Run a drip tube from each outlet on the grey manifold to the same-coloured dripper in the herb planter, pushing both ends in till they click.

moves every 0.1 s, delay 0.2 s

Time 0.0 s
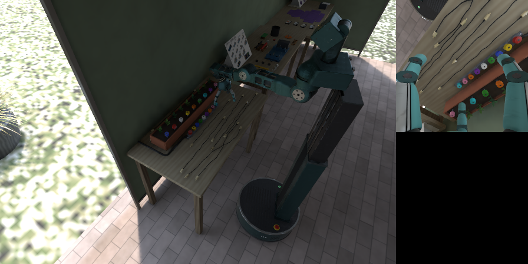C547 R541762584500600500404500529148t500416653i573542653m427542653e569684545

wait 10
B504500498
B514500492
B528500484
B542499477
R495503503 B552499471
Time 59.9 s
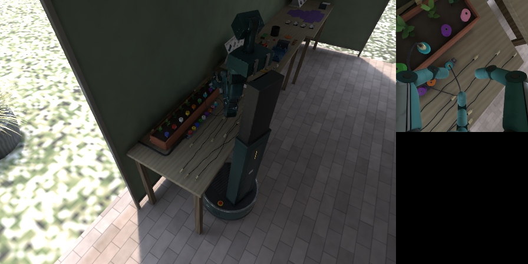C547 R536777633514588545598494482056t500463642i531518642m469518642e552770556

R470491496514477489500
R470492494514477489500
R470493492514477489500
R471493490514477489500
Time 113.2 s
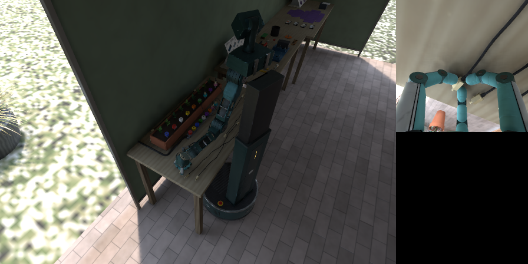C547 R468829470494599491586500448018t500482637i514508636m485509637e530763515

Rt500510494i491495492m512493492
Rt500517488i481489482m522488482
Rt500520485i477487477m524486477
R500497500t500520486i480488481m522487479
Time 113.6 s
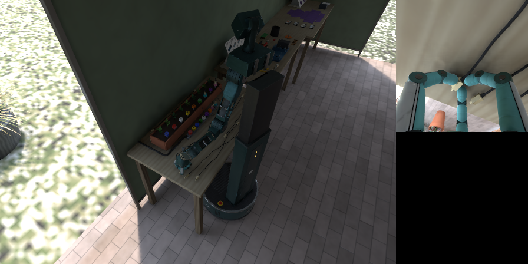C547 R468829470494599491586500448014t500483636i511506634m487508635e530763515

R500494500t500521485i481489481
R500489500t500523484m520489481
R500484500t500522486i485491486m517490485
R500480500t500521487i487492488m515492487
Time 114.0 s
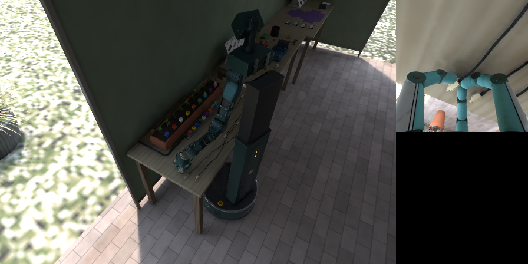C547 R468828470494599491586500448008t500480637i506504632m492505633e530763515

R500479500
R500486500i486492487m515491486
hold
hold
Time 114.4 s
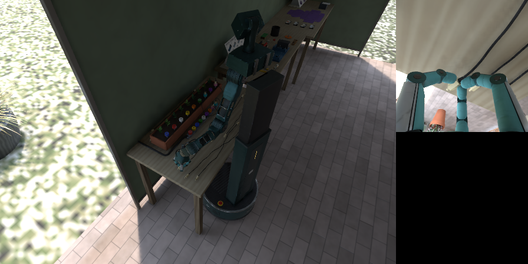C547 R468820470494599491586500448008t500480638i506503633m492505634e531764515

hold
R497487506496503499500
R494474515491505497500
R493470530483509495500
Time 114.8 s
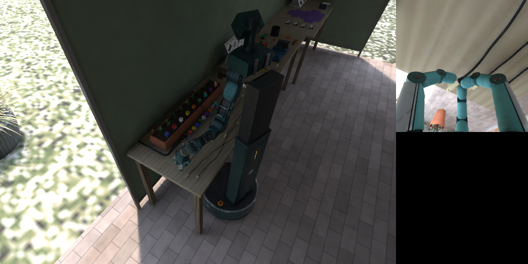C547 R468819470495599491586500448008t500480638i506503633m492505634e530764515

R495471542477512494500
R500471550475513495500t500523485i485491485m516491484
R504471551475514496500t500524483i484491483m518490482
R510470550475515497500t500526481i482489480m520489479
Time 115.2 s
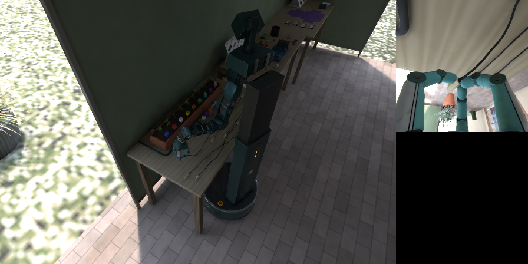C547 R466806483498594465577479439008t500480638i506503633m492505634e532767526

R515469548475515498500t500527479i480488477m522488476
R519469545476516498500
R521469542476517498500
R523469538477518498500
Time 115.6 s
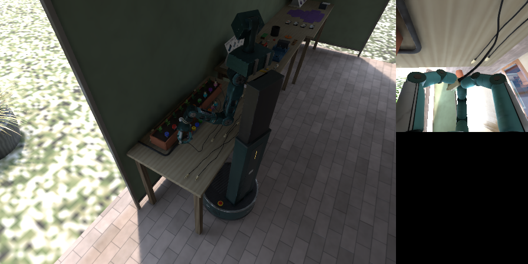C547 R470793503490575435562454437008t500480638i506503633m492505634e544770539

R522471534477519497500
R520474530478519497500
R518476527478520496500
R515479524479520495500
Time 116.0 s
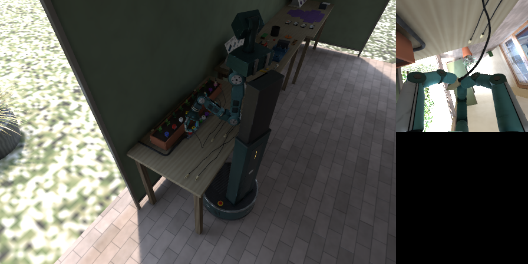C547 R479779518471551419544432442008t500480638i506503633m492505634e558771540

R511482523479520495500
R507486523479519495500
R505488524479519495500t500526481i481489479m520488478
R503490525479520494500t500523485i484491485m517490484
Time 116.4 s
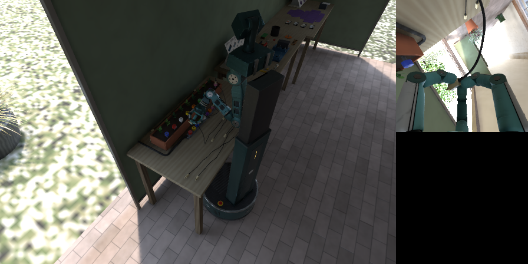C547 R485770528449528418524413456008t500480638i506503633m492505634e565770534

R502493525478520494500t500521486i486492486m515491485
R501495526478519495500
R499496528479519495500
R499498529478519495500
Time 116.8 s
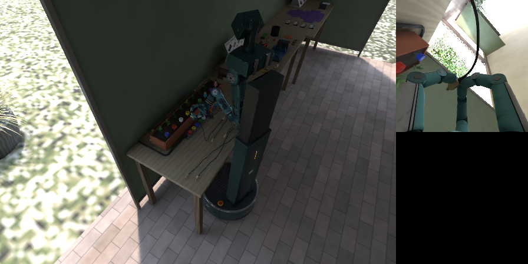C547 R486766539428508431507402481008t500480638i506503634m492505634e565769528

R499500530478519495500
R500502532478519496500
R500503533478519496500
R500505533477519497500
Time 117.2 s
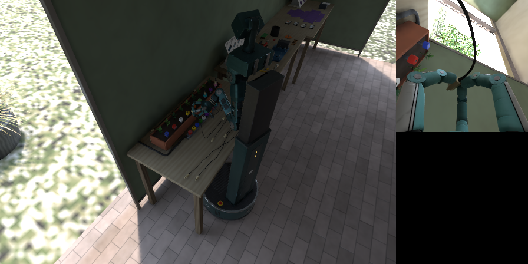C547 R485765552412495453499401512008t500480638i506503634m492505634e562769524

R501507534477518497500
R502509535477518497500
R502509536477518498500
R503511536477518499500
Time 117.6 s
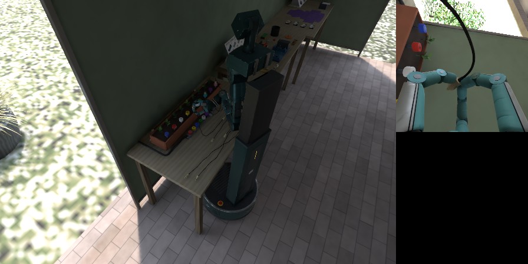C547 R485767568403488481503410544008t500480638i506503634m492505634e559769523

R504512536477518499500
R505513536477518500500
R505515535477518501500
R505517536476518501500
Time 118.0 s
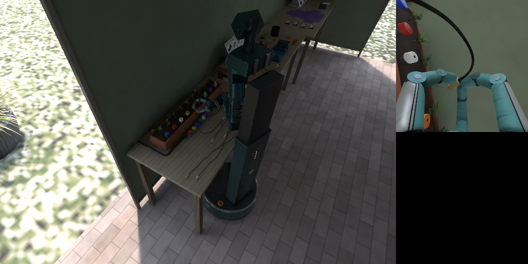C547 R487772584401488511517430569008t500480638i506503634m492505634e557769524

R503518536476518502500
R500520535478517502500
R497522533480516502500t500523485i485491484m517490483
R491520526485512502500
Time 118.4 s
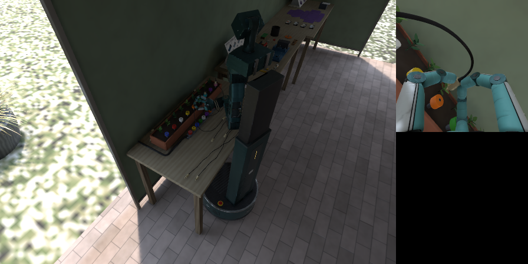C547 R489779600408494539538457582008t500480638i506503634m492505634e555770526

R487517518491507501500t500525483i483490481m519489480
R490510509t500526480i481489478m521488477
Rt500526481m520488478
Rt500524483i483490482m518489481
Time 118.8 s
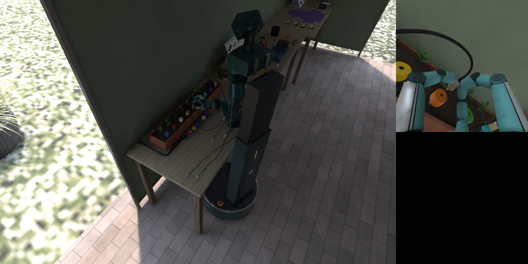C547 R485787610415500553551474582008t500480638i506503634m492505634e556770530

Rt500521486i486492486m515491485
hold
hold
hold
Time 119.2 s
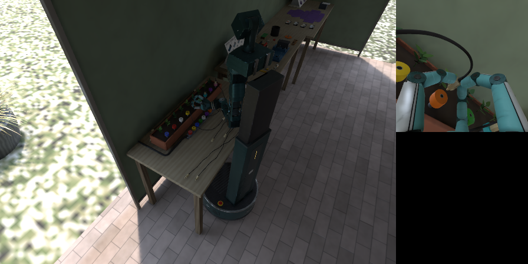C547 R485787610415500553551473582008t500480638i506503634m492505634e556770531

hold
hold
hold
R501506500503500499500
R502512500505500498500
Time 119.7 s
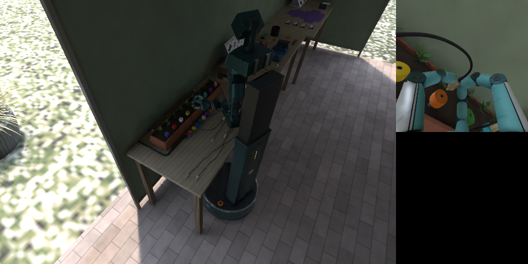C547 R485787610415500553551473582008t500480638i506503634m492505634e556770531

R501512501504500498500
R500508501
R500506500
R500507499
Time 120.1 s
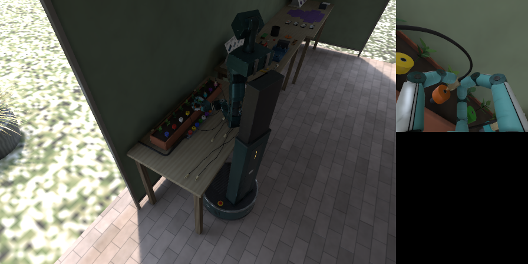C547 R485791610415499553550468580008t500480638i506503634m492505634e556770531

R500508500
R500511500t500524484i484490483m518490482
R500514500t500526482i481489480m520489479
R500516500t500527479i479488476m521488475
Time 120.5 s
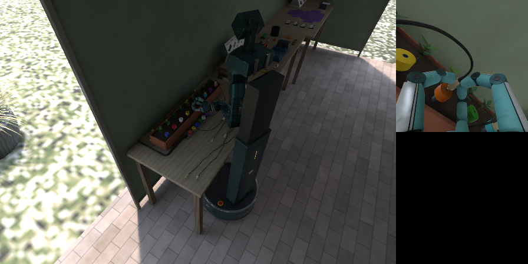C547 R485792610415499553550468580008t500480638i506503634m492505634e556770532

R499517500i480488477m521488476
R499515500
hold
R500514499
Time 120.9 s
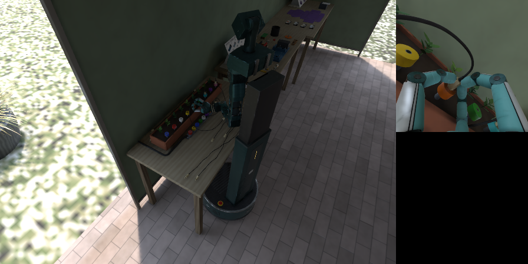C547 R485795611415497553551468580008t500480638i506504634m492504634e555770533

hold
hold
R500508499
R500503499t500522485i483490483m517490483
R500502499t500508496i494496495m507496495
